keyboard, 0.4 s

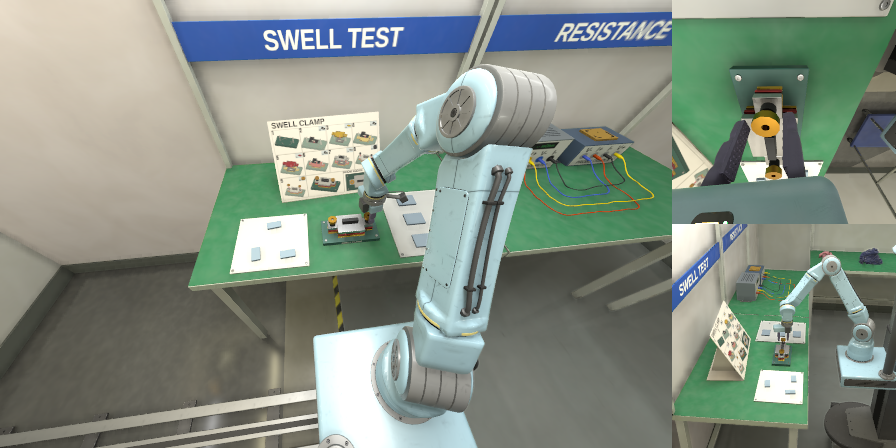R 116 556 495, 1 100 0, 32 0 -95, 40. Base. Head -8 50. Camera 635, 0 76 65, 100 0 0

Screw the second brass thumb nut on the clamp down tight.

> d7 w10 q39
